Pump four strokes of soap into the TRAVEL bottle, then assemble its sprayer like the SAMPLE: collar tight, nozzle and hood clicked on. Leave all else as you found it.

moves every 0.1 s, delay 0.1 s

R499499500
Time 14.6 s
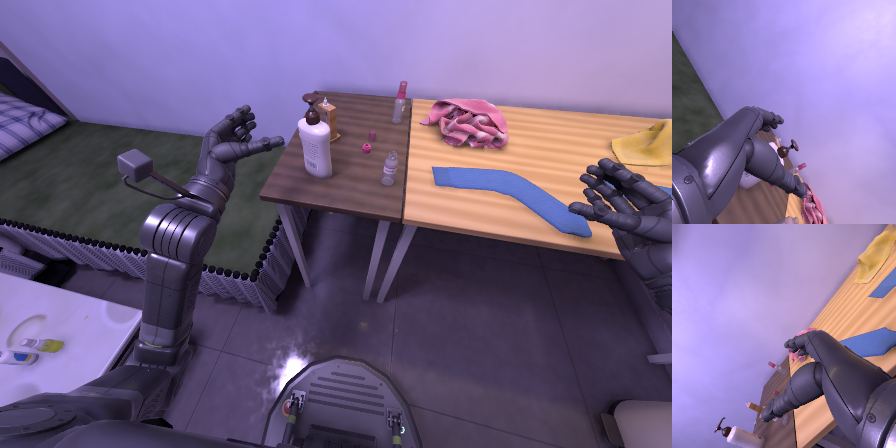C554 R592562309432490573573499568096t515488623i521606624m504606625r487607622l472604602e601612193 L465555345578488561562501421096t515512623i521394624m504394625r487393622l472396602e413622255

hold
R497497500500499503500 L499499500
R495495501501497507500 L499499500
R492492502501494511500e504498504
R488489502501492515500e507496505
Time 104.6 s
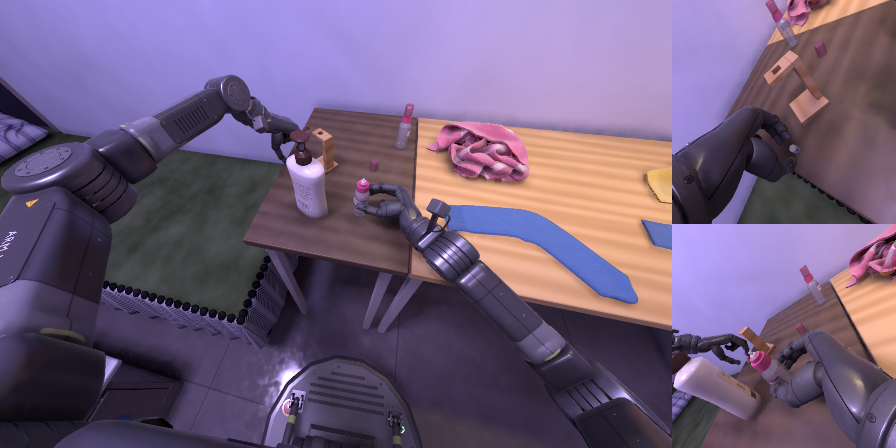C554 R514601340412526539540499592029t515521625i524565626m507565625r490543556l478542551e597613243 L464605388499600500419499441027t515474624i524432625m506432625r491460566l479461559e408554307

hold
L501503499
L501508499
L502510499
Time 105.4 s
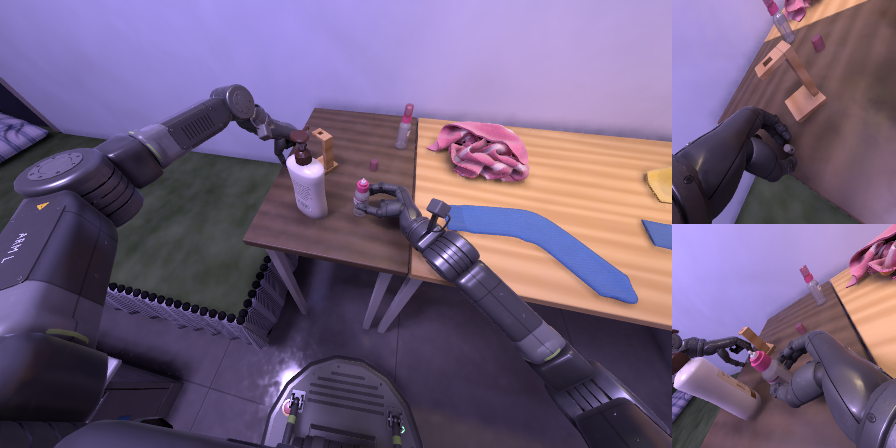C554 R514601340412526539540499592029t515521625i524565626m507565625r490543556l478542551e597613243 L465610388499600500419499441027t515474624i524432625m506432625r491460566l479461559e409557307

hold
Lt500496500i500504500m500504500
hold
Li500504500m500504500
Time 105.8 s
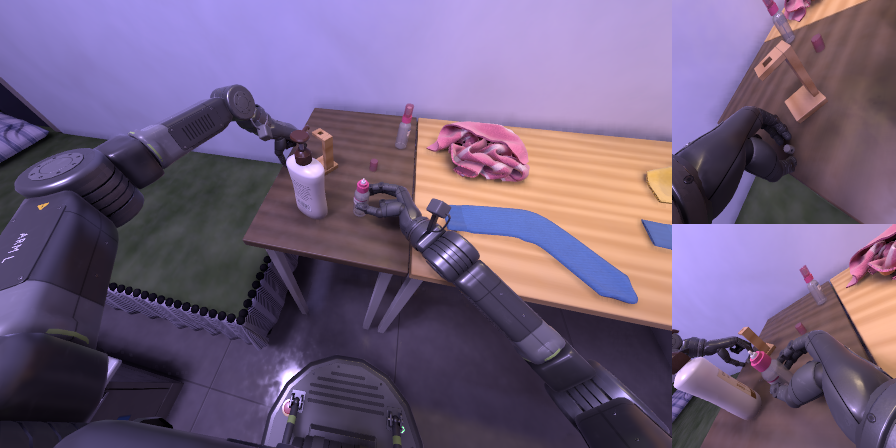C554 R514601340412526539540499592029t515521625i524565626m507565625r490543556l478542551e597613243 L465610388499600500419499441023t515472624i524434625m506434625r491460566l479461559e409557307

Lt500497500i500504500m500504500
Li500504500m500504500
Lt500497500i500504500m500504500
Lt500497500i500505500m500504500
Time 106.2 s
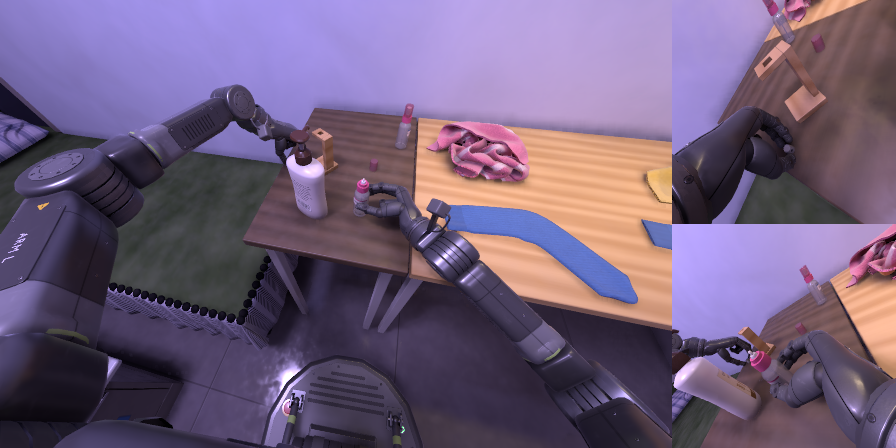C554 R514601340412526539540499592029t515521625i524565626m507565625r490543556l478542551e597613243 L465610388499600500419499441013t516468624i524439625m506440625r491460566l479461559e409557307

Lt499497500i500505500m500504500
Lt499497500i500505500m500504500
Lt500501500i500502500m500505500
Li500499500m500505500
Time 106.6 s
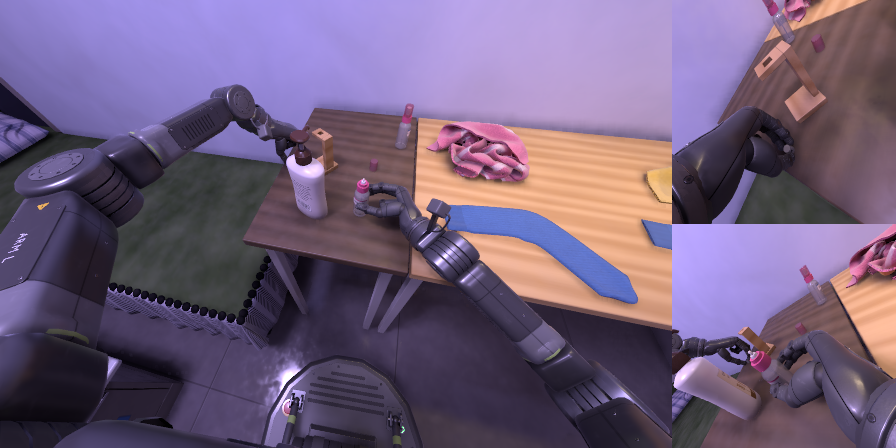C554 R514601340412526539540499592029t515521625i524565626m507565625r490543556l478542551e597613243 L465610388499600500419499441008t515466624i524444626m506444625r491460566l479461559e409557307

Lm500505500
Rt501533488i498483494 Lt500495499i499503499m500500499
Lt501490498i499506499m500501498r499499498l500500498
L500493499t500494499i499504499m500500499r500500497
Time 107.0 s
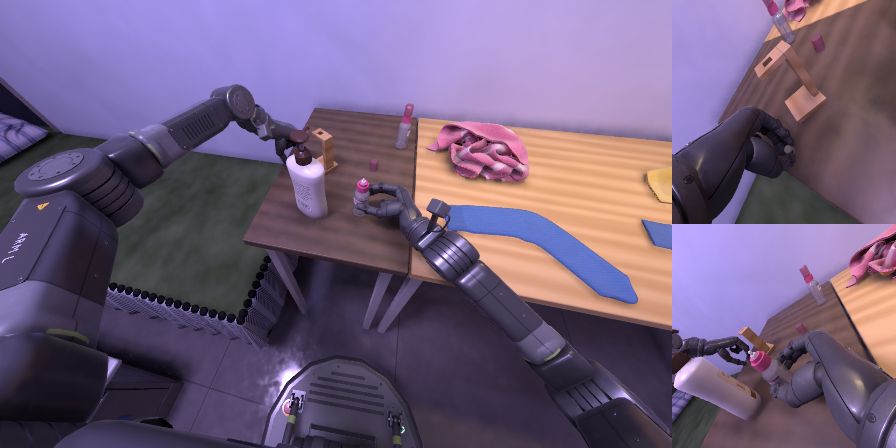C554 R514601340412526539540499592029t515522624i525565626m507565625r490543556l478542551e597613243 L465610388499600500419499441006t515466624i524444626m506447625r490460565l479461559e409557307

L500484499t501495499i499504499m500502499l500500497
L502474501502500499500t501494498i499505498r500500497
L504465505504500499500t501493498m500503498r500500497l501499498
L506458511508500499500i499506498l501499498e503482502
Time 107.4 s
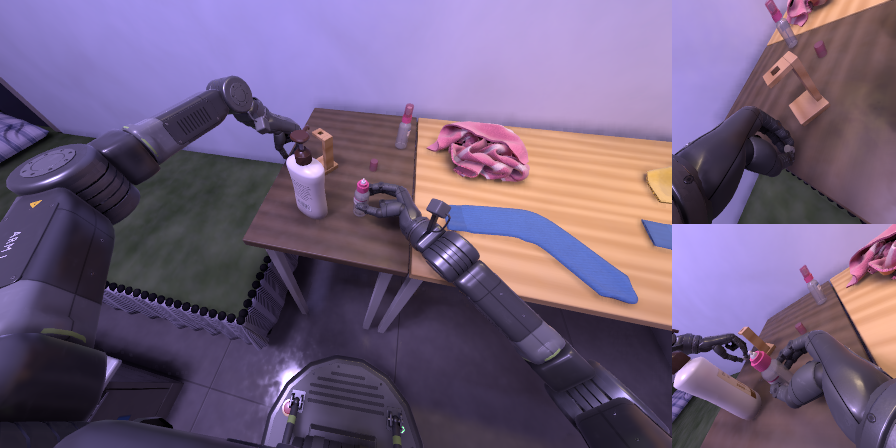C554 R514601340412526539540499592029t515522624i525565626m507565625r490543556l478542551e597613243 L465602389500600502419501441005t515466624i524444626m506447625r490460562l479461556e408553307

L510453516512500498500t501493498m500503499r500500497l500499498e505481503
L515452516514500498500e506484503
L520454512514500497500r500499498l500500498e505486502
L528459500512500496500
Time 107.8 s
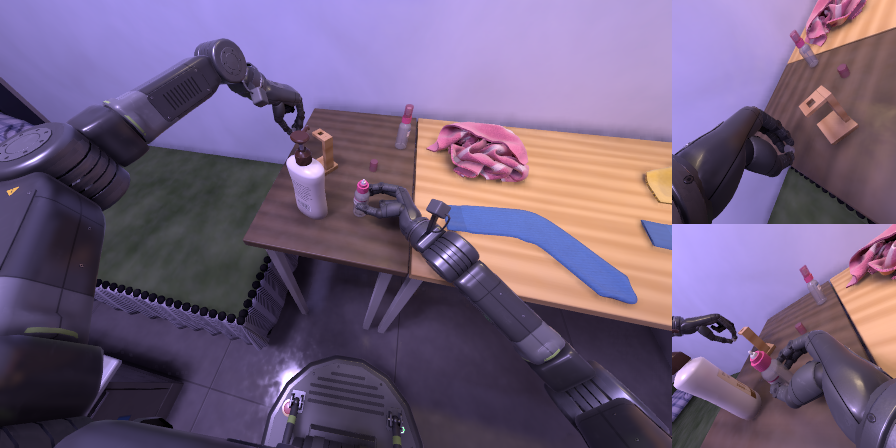C554 R514601340412526539540499592029t515522624i525565626m507565625r490543556l478542551e597613243 L471582396503598519420514442005t515466624i524445626m506447625r491460559l479460554e410545308

L536470484509500496500t502492498r499499498l500499498
L540481472506500496500
L540490466503501497500r499499499
L540496463501501497500r500498499e500491499
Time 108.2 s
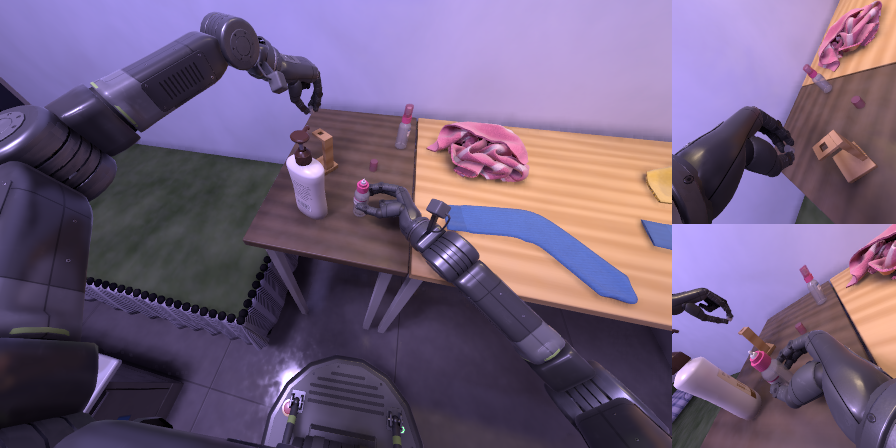C554 R514601340412526539540499592029t515522624i525565626m507565625r490543556l478542551e597613243 L486571389509595531421525445004t515465624i524445626m506447625r490459557l478459552e408542307

L539501461500500497500t502491498i499507498
L537502460499500497500t502490497m500504498
L536503459497501497500t502489497i498507497l500499499
L534503459496501498500
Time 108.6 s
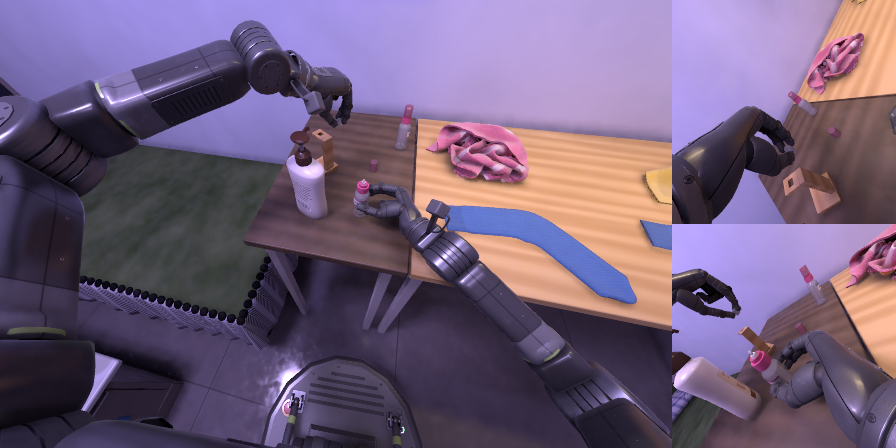C554 R514601341412526539540499592029t515522624i525565626m507565625r490543556l478542551e597613243 L503572372513594531421528445004t515465624i525445626m506447625r490457556l478459552e410540308

L534503457495501499500t502491497m499503498
L526502457492500501500t502492498i499506498m499503499e513490504
L516501457489500504500t502491498
L504501462486500507500t502490497i498507498m500503499
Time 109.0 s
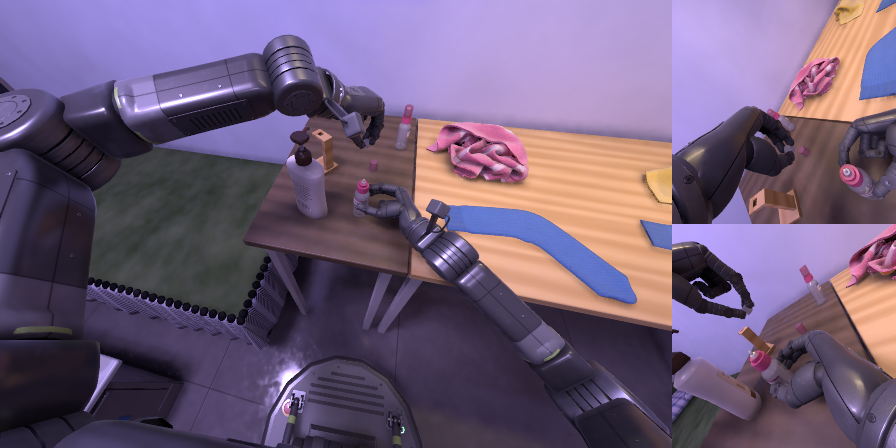C554 R514601341412526539540499592029t515522624i525565626m507565625r490543556l478542551e596613243 L516573353513597521421523443004t515465624i524445625m506447625r490457556l478458551e415536309

L493502470484500509500t502489496m500504498
L489506480487500509500t502489497i498509497m500505498
L492513489492501505500t502489497
L496514495496500502500t502491497m500504498
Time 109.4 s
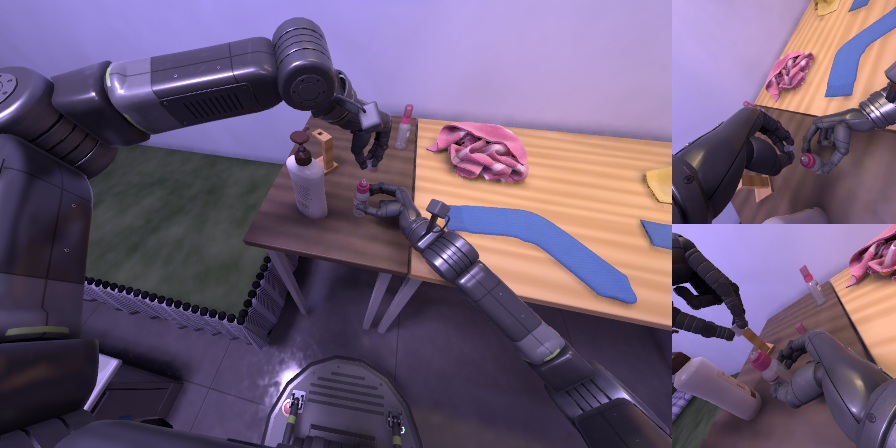C554 R514601341412526539540499592029t515522624i525565626m507565625r490543556l478542551e596613244 L513576341501600502419502441003t515465624i524445626m506448625r490457556l478458551e416534309

L498508498t502492498i498507498m500502499
hold
hold
hold
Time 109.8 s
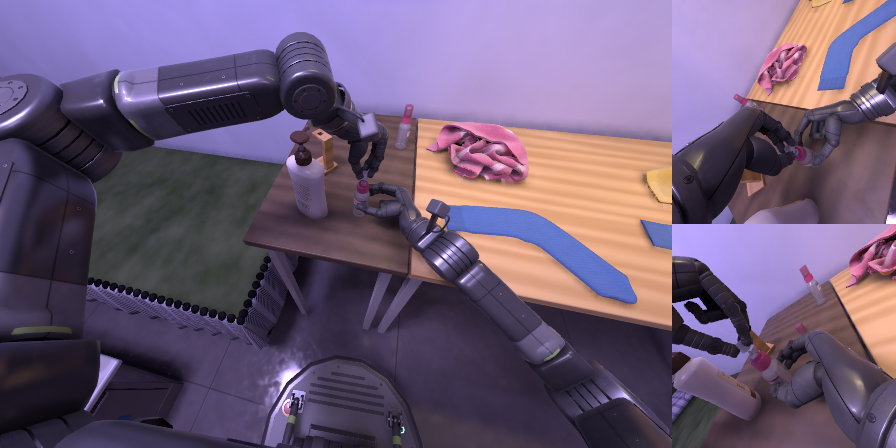C554 R514601341412526539540499592029t515522624i525565626m507565625r490543556l478542551e596613243 L512579340500600500420500441004t515465625i525446626m506448625r490457556l478458551e416535309

hold
hold
L499499500
hold
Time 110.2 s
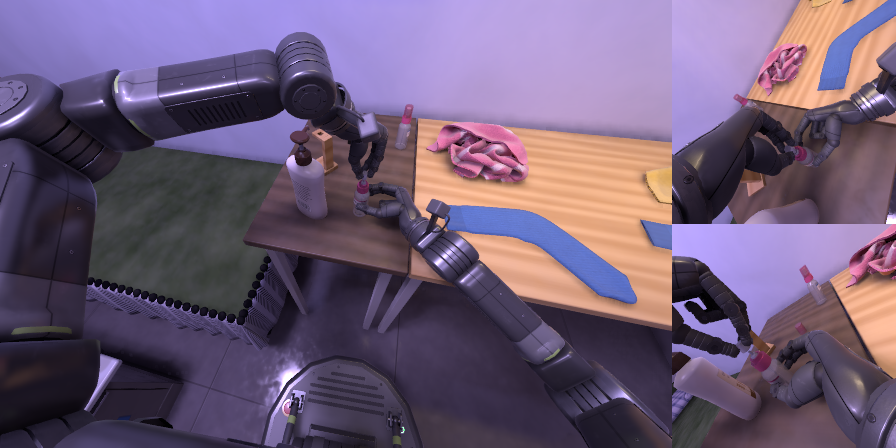C554 R514601341412526539540499592029t515522624i525565626m507565625r490543556l478542551e596613243 L512579341500600500420500441004t515465625i525446626m506448625r490457556l478458551e416535309

hold
hold
L500502499t503491497i498507497l501501500
L500504499
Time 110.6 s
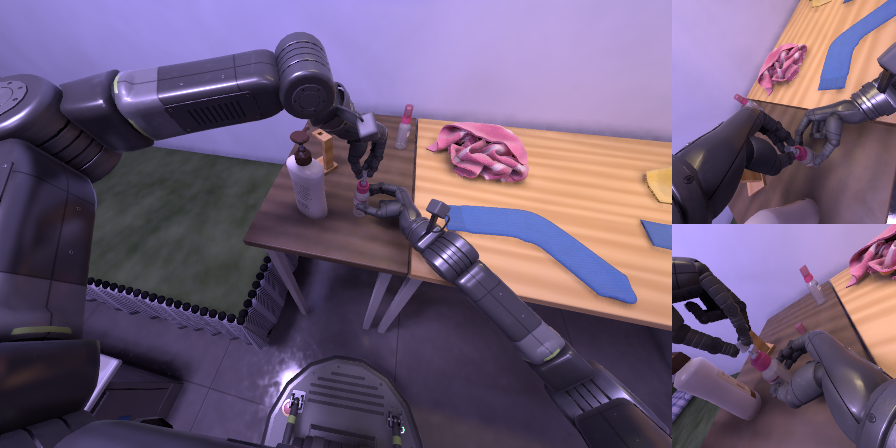C554 R514601341412526539540499592029t515522624i525565626m507565625r490543556l478542551e596613243 L512580341500600500420500441004t515465625i525446626m506448625r490457556l478458551e416536309

L500505499
L500505499
hold
hold
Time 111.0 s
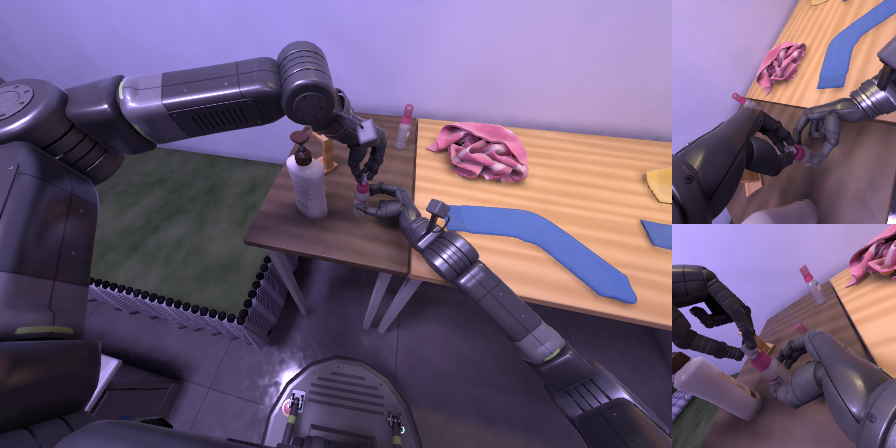C554 R514601341412526539540499592029t515522624i525565626m507566625r490543556l478542551e596613243 L512582341500600500420500440004t515466624i525446626m506448625r490457556l478459551e416537310

hold
Lt501495499i499504499m500501500
Rt502533489m498488496 Lt500501500i500501500m500501500
L500498499i500499500m500499500
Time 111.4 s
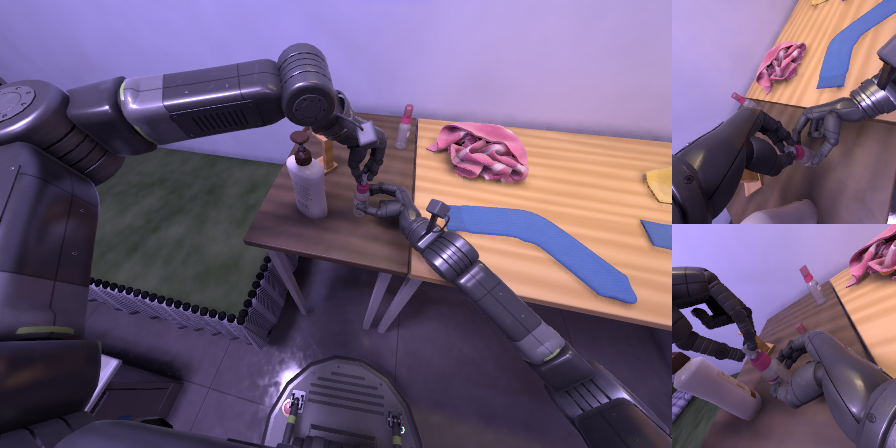C554 R514601341412526539540499592029t515522624i525565626m506566625r490543556l478542551e596613243 L512582341500600500420500440005t515466625i525445626m506448625r490457556l478459551e416537310

L500497499t500501500i500498500m500498500
L500493499t500502500i500497500m500497500
L500489500500500501500t500503500i500497500m500496500
L503489503497500502500t500506500i499492499m500490500r500502503l500500502
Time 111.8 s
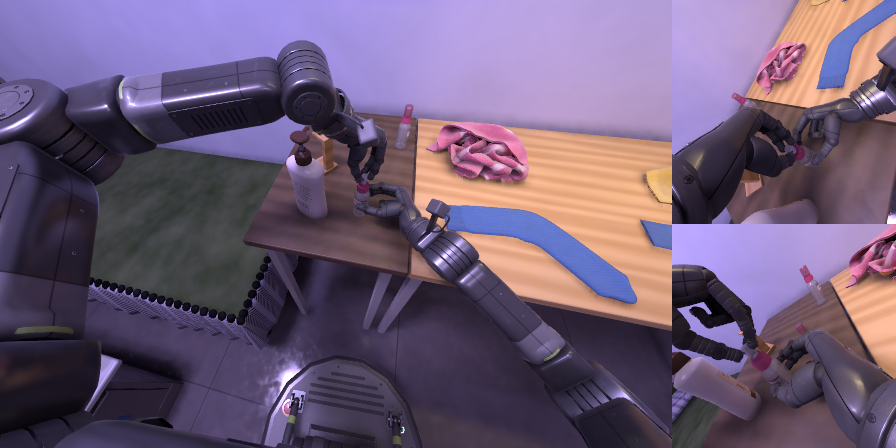C554 R514601341412526539540499592029t515522624i525566626m505566625r490543556l478542551e596613243 L512580340500600500420499441009t515468625i525443626m506445625r490457556l478459551e416536309

L507492505494500502500t500503500r500503504l500501503
L510496506492500503500t500501500r500503504l500502506e519495505
L510500506491500503500t500499500i500499500r500501505
L506505504494500502500r500500504l500500503
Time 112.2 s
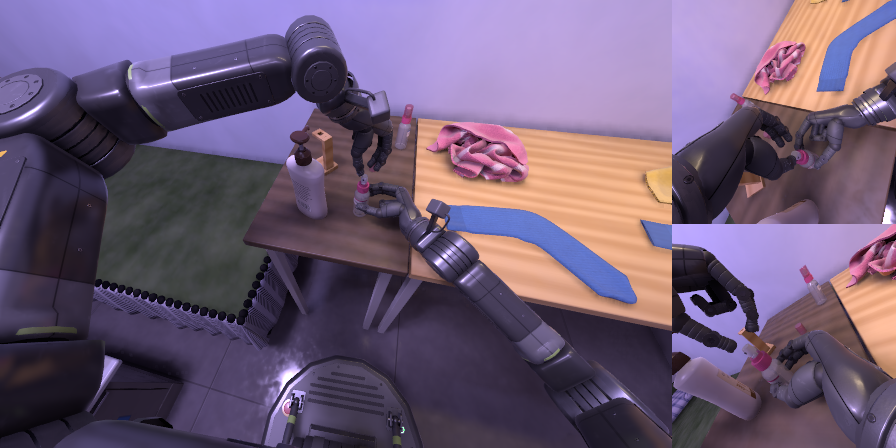C554 R514601341412526539540499592029t515522624i525566626m505566625r490543556l478542551e596613243 L516578343495599488420489441021t515472625i524435625m506436625r490460561l478461556e424534311

L502510501t500499500r500499503l501500502
L499512500r500500502
L499514499r500500502l500500502
L499517499r500500502l500500501
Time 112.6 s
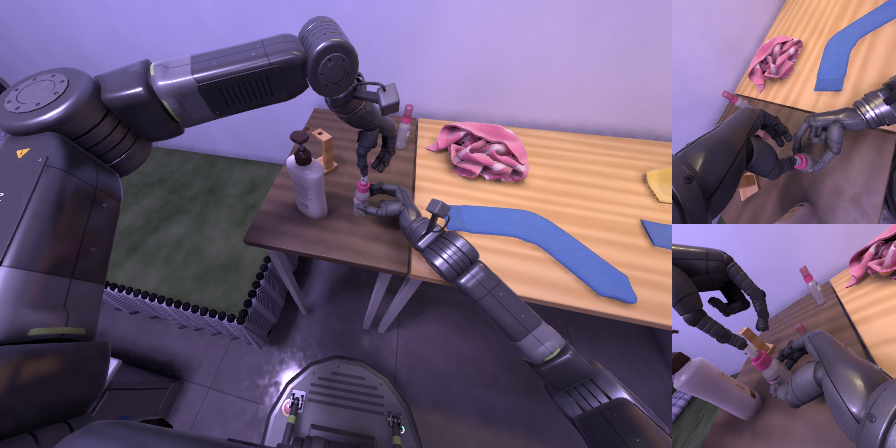C554 R514601341412526539540499591029t516522624i525566626m505566626r490543556l478542551e597613244 L516580344495599487420488441022t514473625i524436625m506436625r490460565l479461558e425536312

L499521499t501496499
hold
Lt503493499
Lt503492500
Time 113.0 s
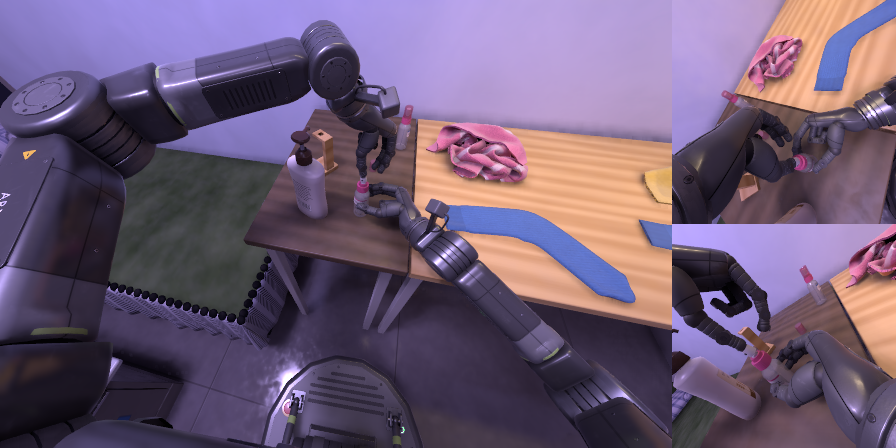C554 R514601341412526539541499591029t516523624i525566626m505566626r490543556l478542551e596614245 L517580344494599486420487441024t513475624i524436625m506436625r490460566l479461559e426536313

L498520499
Rt501532489i497481494m501487495 L498519499t504491500
L498512499t504490500
L498505499
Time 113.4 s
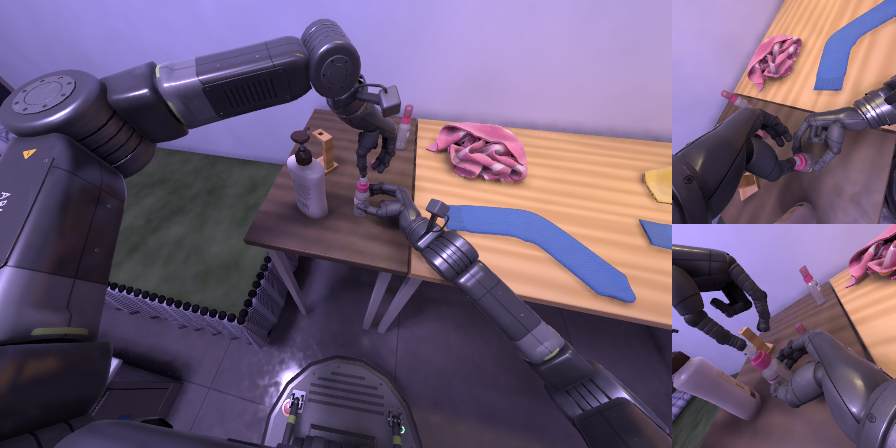C554 R514601341412526539541499591029t516523624i525567626m506566626r490543556l478542551e597614244 L516580344493599486420486441022t514473624i524436625m506436625r490460566l479461559e426536313

L499497499t504491499
L498491498502500498500e494493497
L495491495506500497500t502497499
L491493491509500496500t498504500
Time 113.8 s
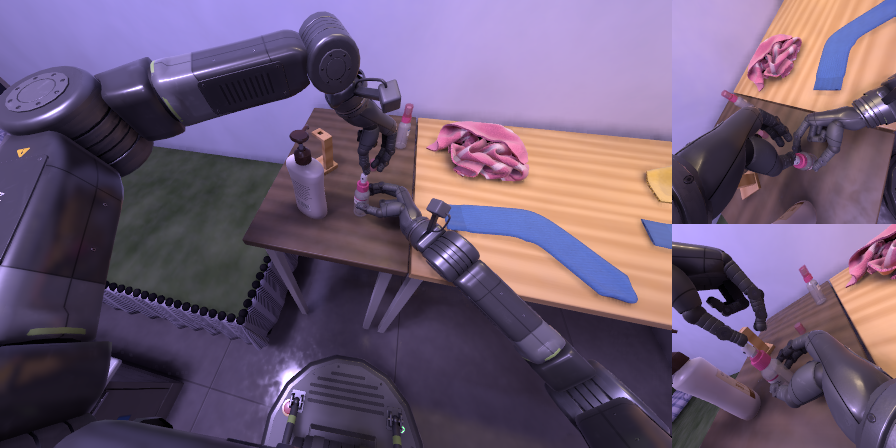C554 R514601341412526539540500592029t516522624i526566626m507566625r490543556l478542551e596613243 L515578343495599489420489441013t518464624i524436625m506436625r490460566l479461559e423534311

L490499490509500496500t498506500
L491502492507500497500
L495506495504500498500t499503500
L498509498
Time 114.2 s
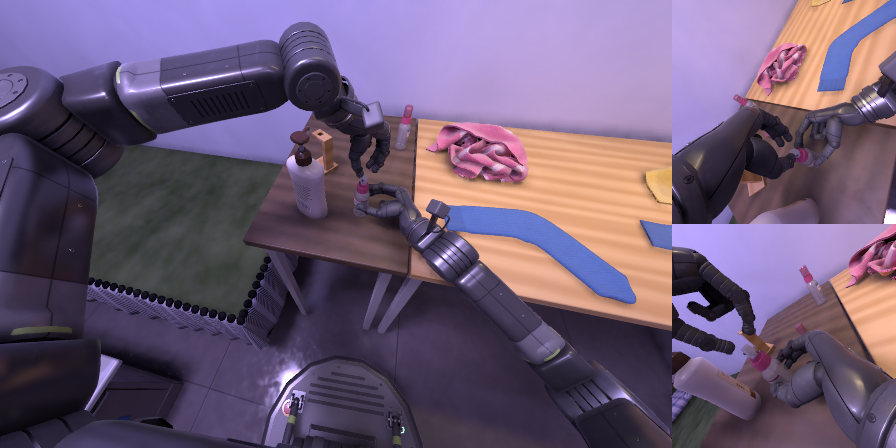C554 R514601341412526539540499592029t515523624i526566626m507566626r490543556l478542551e597613244 L512579340499600500420499441019t516470624i524436625m506436625r490460566l479461559e416535309

L499511499
L500510499
L500505499
hold
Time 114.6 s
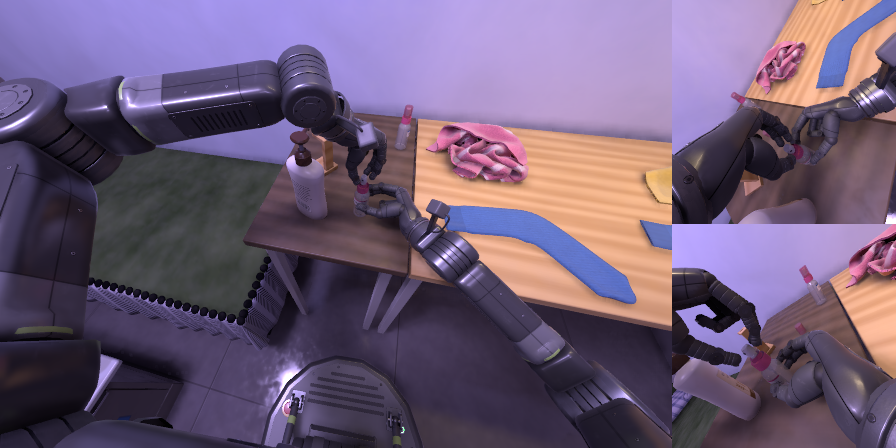C554 R514601341412526539540499592029t515522624i526566626m507566626r490543556l478542551e597613243 L512583340500600500420499440020t515471624i524436625m506436625r490460566l479461559e415537309

hold
Lt500498500i500502500m500503500
Lt500496500i500505500m500505500
hold
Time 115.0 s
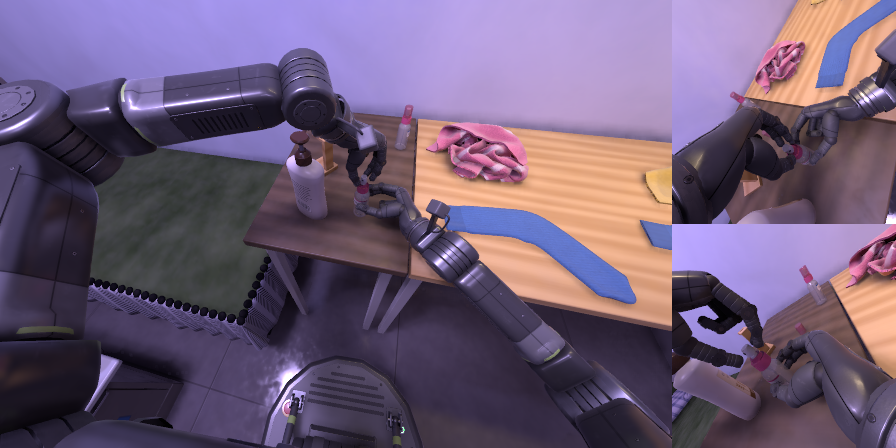C554 R514601341412526539540499592029t515523624i526566626m507566626r490543556l478542551e596613243 L512583340500600500420499440018t515470624i524437625m506437625r490460566l479461559e415537310

Lt500497500i500505500m500505500
Lt500497500i500505500m500505500
Li500505500m500505500
Lt499499501i499505500m500505500
